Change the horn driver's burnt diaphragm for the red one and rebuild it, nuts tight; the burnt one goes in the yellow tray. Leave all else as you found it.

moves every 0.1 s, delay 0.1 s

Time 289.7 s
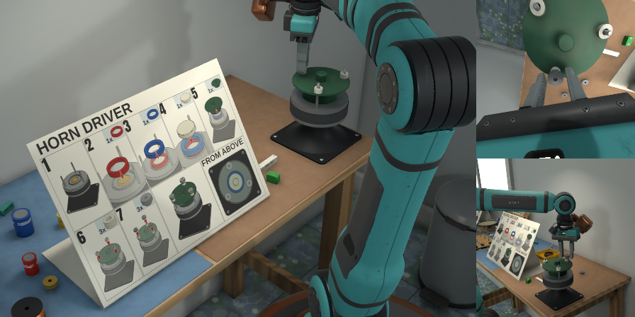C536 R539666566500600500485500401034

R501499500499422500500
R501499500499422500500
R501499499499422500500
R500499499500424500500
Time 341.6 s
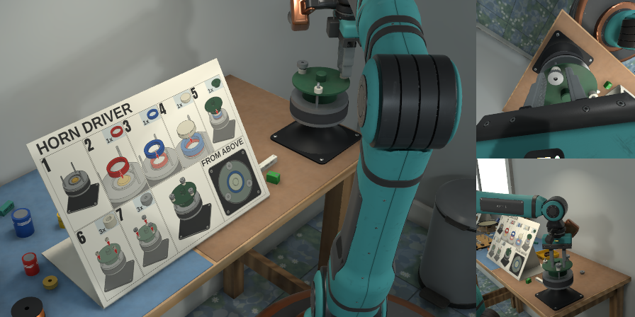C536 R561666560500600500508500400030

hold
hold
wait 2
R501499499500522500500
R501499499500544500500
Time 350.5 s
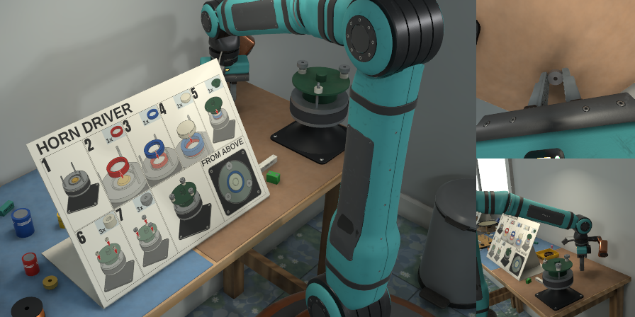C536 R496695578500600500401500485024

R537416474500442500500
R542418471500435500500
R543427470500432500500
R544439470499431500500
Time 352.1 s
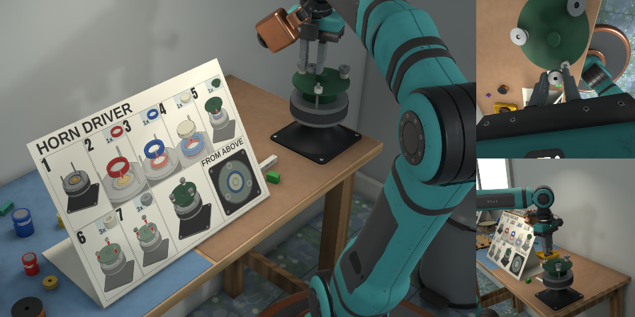C536 R542659545500600500593501463024

hold
R502502499500497500500
hold
hold
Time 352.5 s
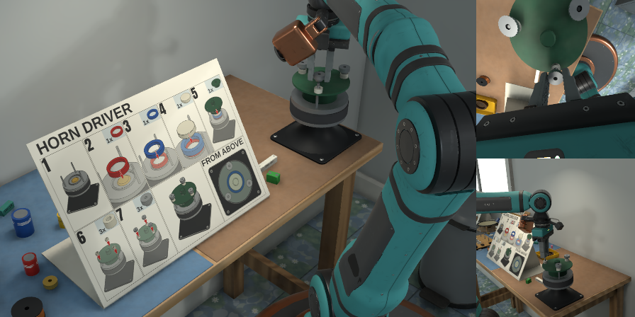C536 R545662544500600500598500478024

hold
R501501499
R501503499
R500508499
R500511499
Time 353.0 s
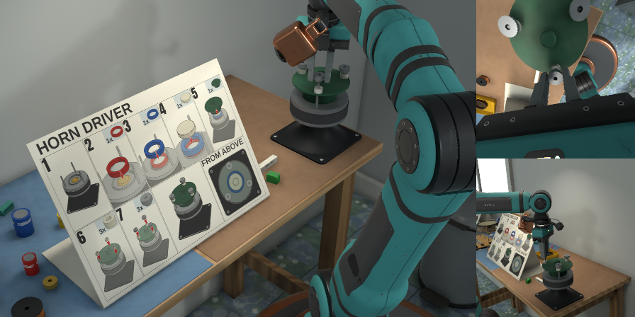C536 R545663544500600500598500478024

R500509499
hold
hold
hold
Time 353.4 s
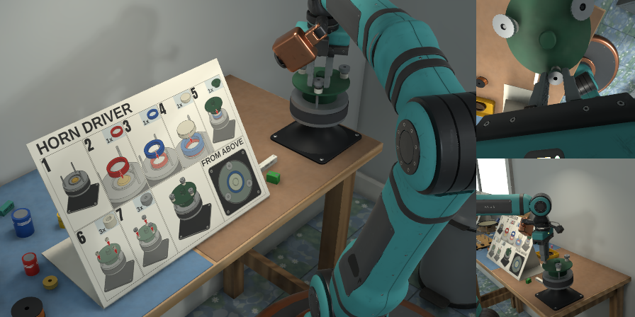C536 R545665543500600500598500478024

R501501500500523500500
R501501500500546500500
R501501500500566500500
R501501500500574500500
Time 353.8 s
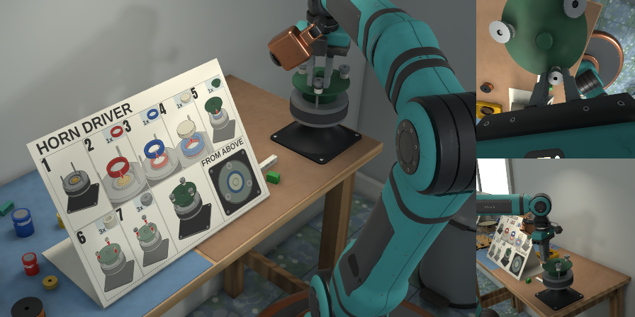C536 R545665543500600500589500454024

R501501500500578500500
R501501500500579500500
R501501499500579500500
R502501499500579499500
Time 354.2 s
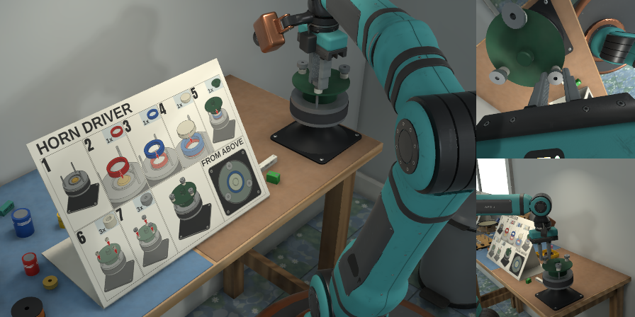C536 R545665544500600500537500407024

R502501499500579499500
R502501499500579499500
R502501499500579499500
R501501499500579499500
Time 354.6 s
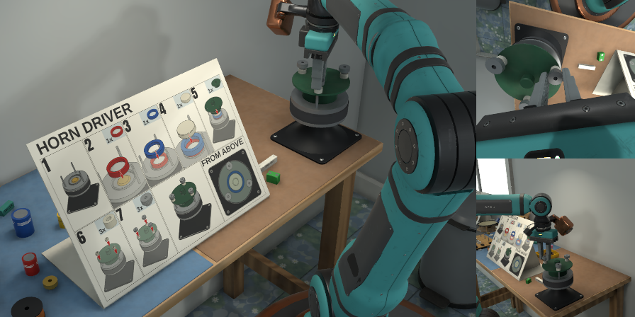C536 R545665544500600500456500410024

R501501499500579499500
R501501499500579500500
R501501498500579500500
R501501498500579500500
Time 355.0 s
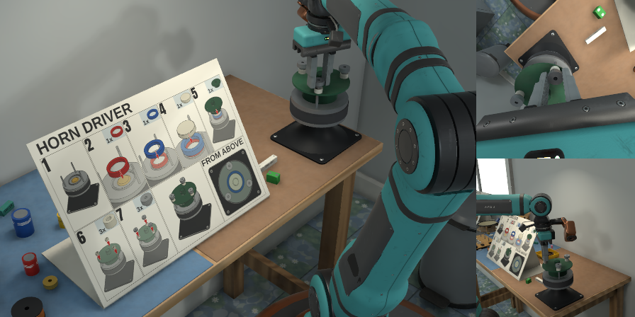C536 R545665544499600500404499472024

R501501498500579500500
R501501498500579500500
R501501498500579500500
R501501499500579500500
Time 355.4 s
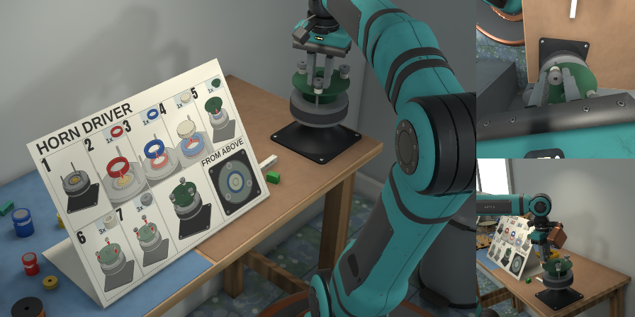C536 R545665544499600500415499552024

R501501499500579500500
R500501499500579500500
R500501499500579500500
R500501499500580500500
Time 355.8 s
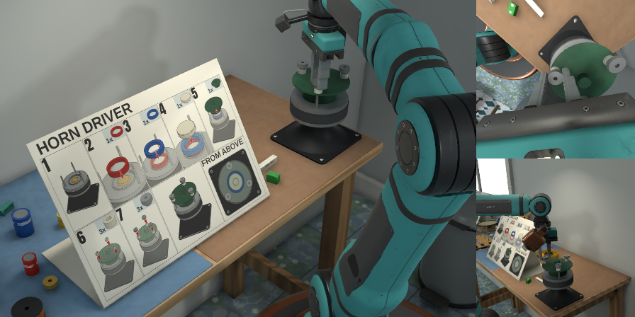C536 R545666544500600500492499600024

R500501499500580500500
R500501499500576500500
R500501499500561500500
R500501499500543500510
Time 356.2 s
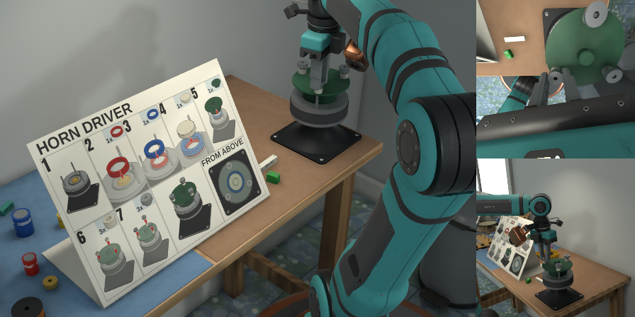C536 R545666544500600500561500579024

R500501500500525500500
hold
R501499500
R501499499500498500500
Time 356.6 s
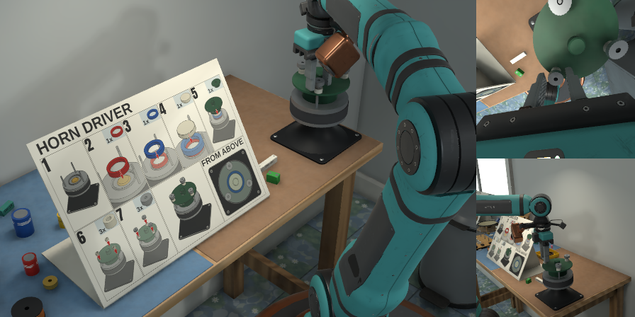C536 R545666544500600500586500551034

R501499499500477500500
R501499499500454500500
R500499500500435500500
R500499500500426500500
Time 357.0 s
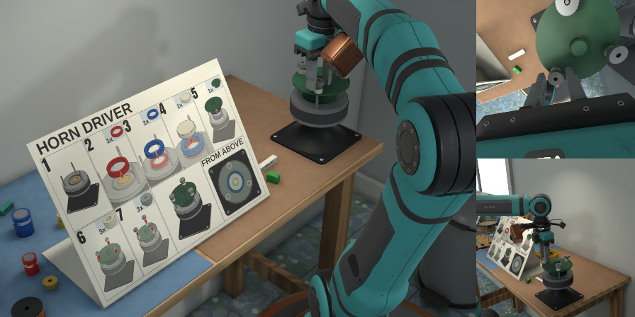C536 R545666543500600500570500571034

R500499500500423500500
R501499500500422500500
R501499499500422500500
R501499499500422500500
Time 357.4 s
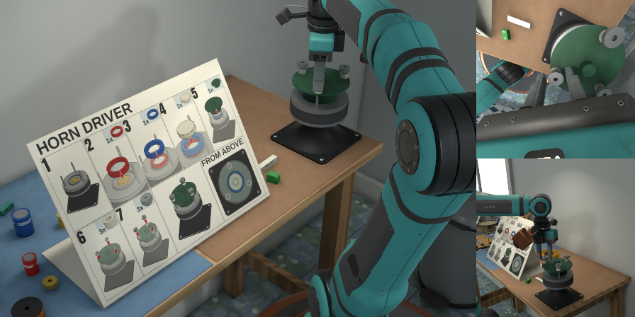C536 R545666544500600500506500600034

R500499499500422500500
R500499499500422500500
R500499500500422500500
R501499500500422500500
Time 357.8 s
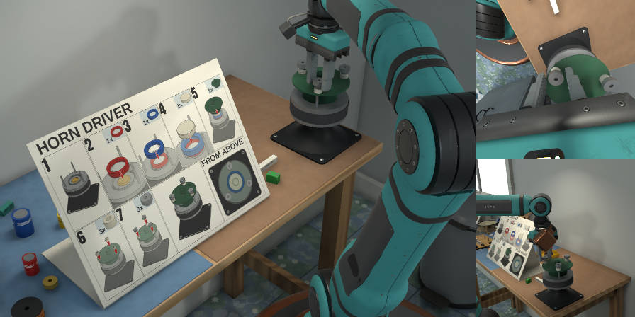C536 R545666544500600500430500572034

R501499500500422500500
R501499499500421501500
R501499499500421501500
R501499499500421501500
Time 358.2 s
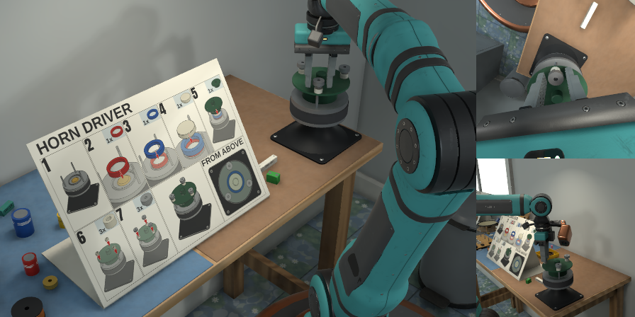C536 R545666544500600499400500497034

R500499499500422501500
R500499500500422500500
R500499500500422500500
R501499500500422500500
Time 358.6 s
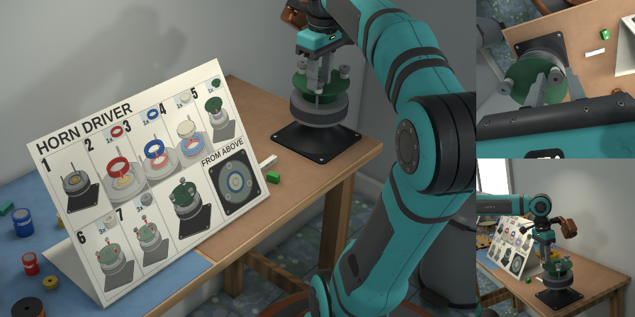C536 R545666544500600500444500417034

R501499499500422501500
R501499499499422501500
R501499499499422500500
R500499500499421500500
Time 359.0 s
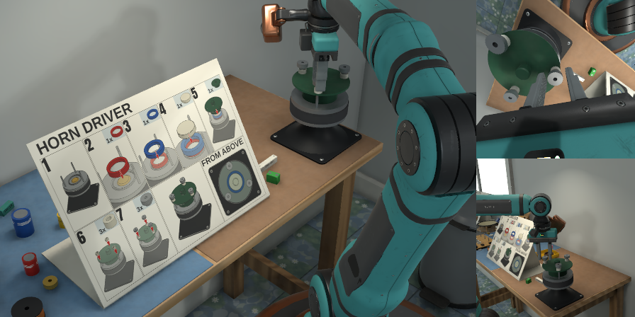C536 R545666543500600500514500401034

R500499500500421500500
R500499500500424500500
R501500500500439500500
R501500500499458500500
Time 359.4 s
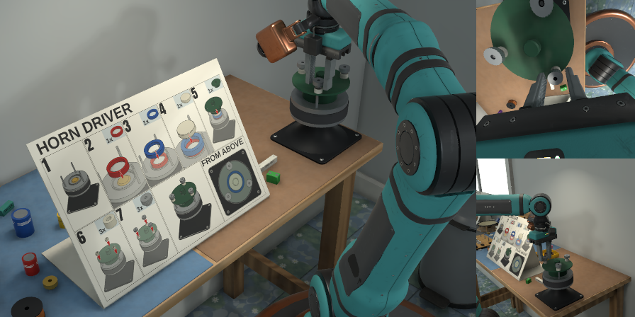C536 R545665544500600500583500444034

R501500500499477500500
hold
R500499499500496500500
R500499499500499500479
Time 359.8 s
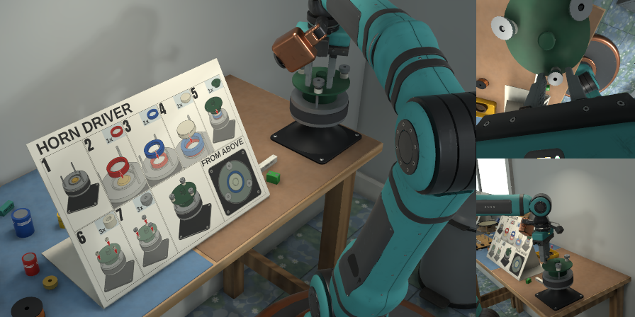C536 R545666544500600500598500478034

hold
hold
hold
hold
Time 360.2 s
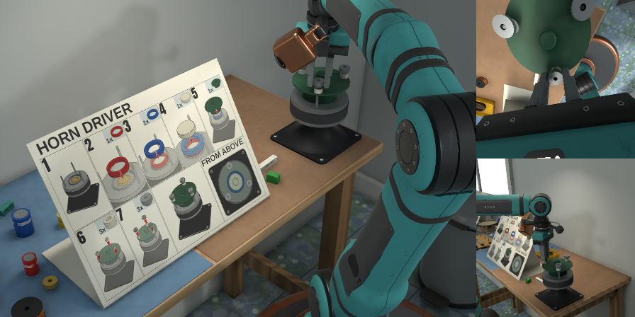C536 R545666544500600500598500478023

hold
R501499499500523500500
R501499499500546500500
R501499499500566500500
R501499499500574500500
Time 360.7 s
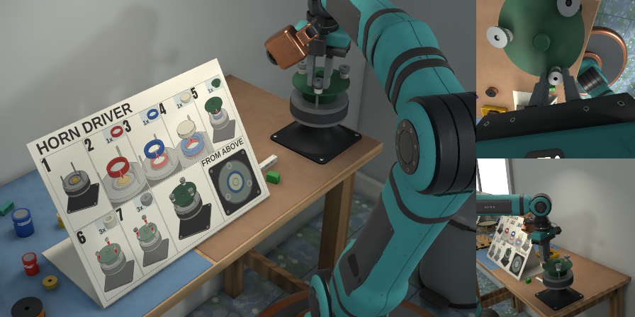C536 R545666544500600500584500446023

R501499499500577500500
R501499499500578500500
R501499499500579500500
R501499499500579500500
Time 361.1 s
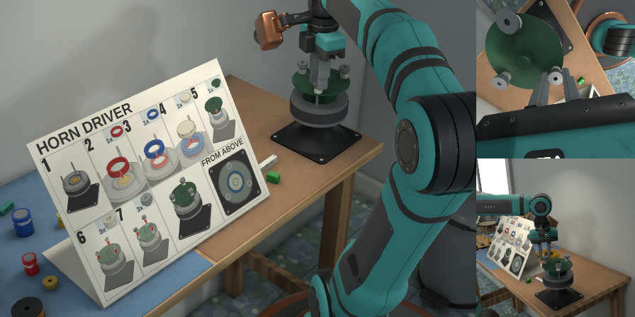C536 R545666544500600500528500404023

R501499499500579499500
R501499499500579499500
R501499499500579499500
R501499499500579500500
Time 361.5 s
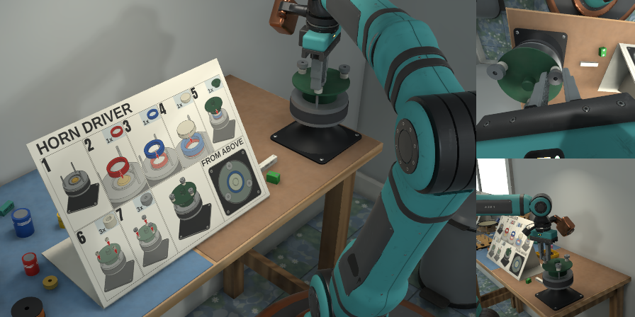C536 R545666544500600500447500415023

R501499499500579500500
R501499499500579499500
R501499499500579499500
R501499499500579499500
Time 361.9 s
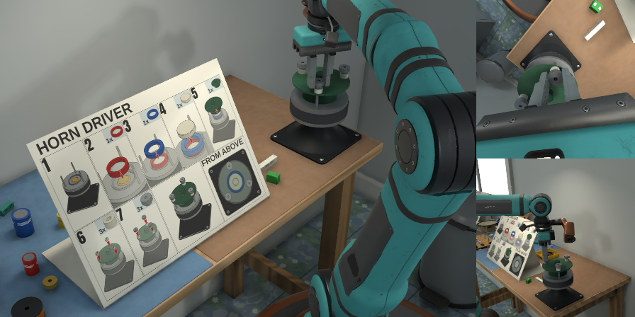C536 R545666544499600500401499483023

R501499499500578500500
R501499499500578500500
R501499499500578500500
R501499499500578500500
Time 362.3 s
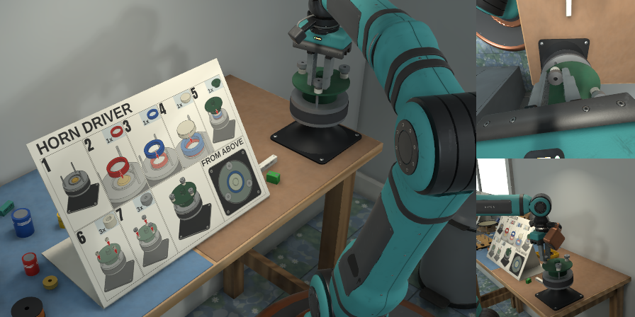C536 R545666544499600500428499570023

R501499499500578500500
R501499499500579500500
R501499499500579500500
R500499499500579500500
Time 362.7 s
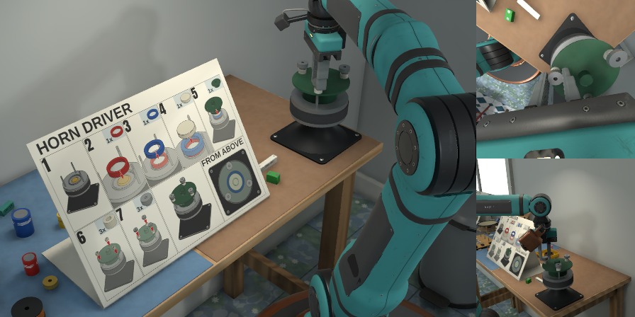C536 R545666544500600500493500600023

R500499499500578500500
R501499499500575500500
R501499499500560500500
R501499499500543500510
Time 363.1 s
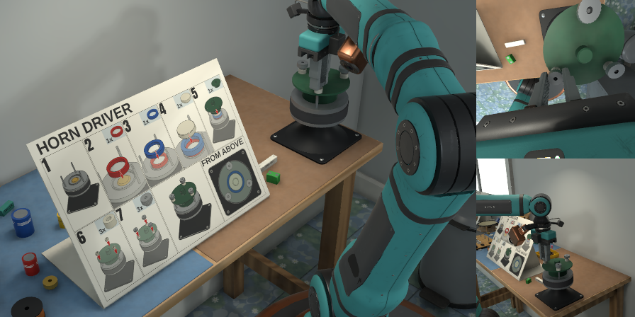C536 R545666544500600500568500573023

R501499499500524500500
R500499500500508500500
R500500500500481500500
R500500500500455500500
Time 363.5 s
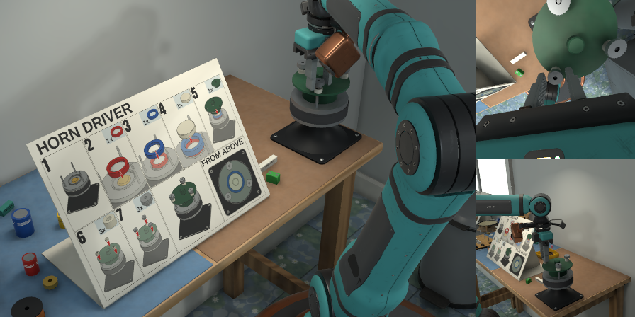C536 R545666543500600500585500552033

R501499499500436500500
R501499499500426500500
R500499499500423500500
R500499500500422500500
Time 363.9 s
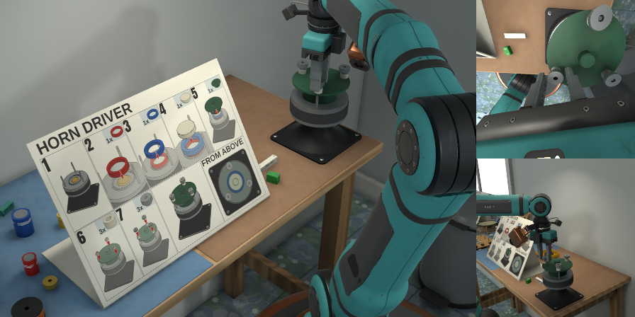C536 R545666543500600500537500593033

R500499500500422500500
R501499500500422500500
R501500499500422500500
R501500499500422500500
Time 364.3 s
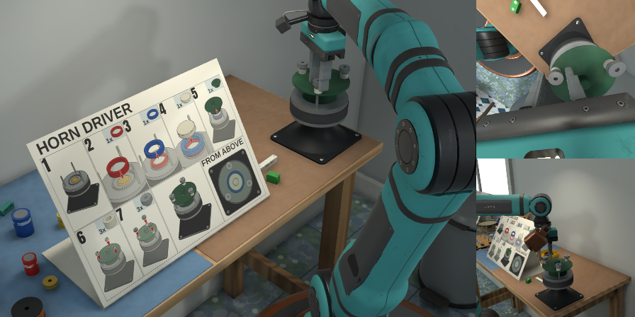C536 R545666544500600500456500590033

R500500499500421500500
R500499500500421500500
R500499500500421500500
R501499500500422501500
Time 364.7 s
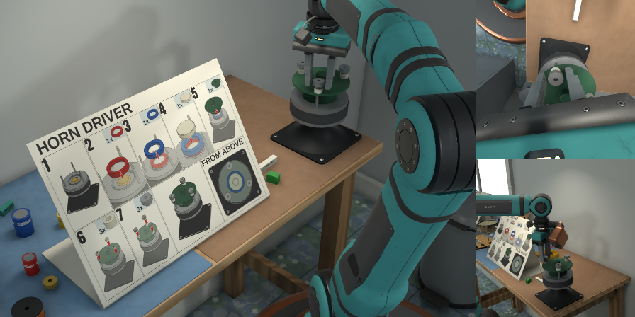C536 R545666544500600499404500527033

R501499499500422501500
R501499499500422501500
R501499499500422501500
R501499499500422501500
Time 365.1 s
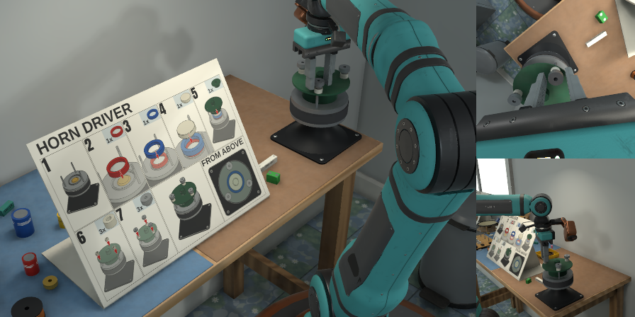C536 R545666544500600500421500438033

R501499500500422501500
R500499500500422500500
R500499500500421500500
R500500499500421500500
